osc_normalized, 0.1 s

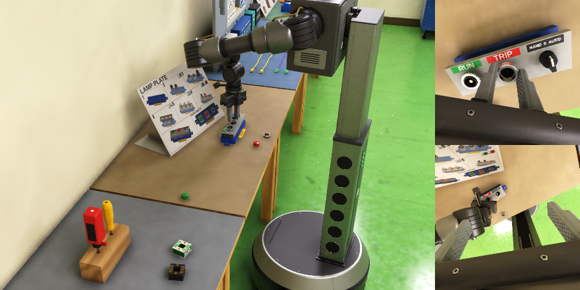R 452 -51 502, 0 0 -100, -14 -99 0, 110. L 375 94 75, -1 1 -100, -40 -92 0, 28. Base. Camera -379 1968 1166, 35 -78 -52, -92 -40 0

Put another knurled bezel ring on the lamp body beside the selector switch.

[0.000, 0.000, 0.000, 0.000, 0.000, 0.000, -1.00, 0.001, 0.002, -0.016, 0.000, 0.000, 0.000, 0.98, 0.000, 0.000, 0.000]
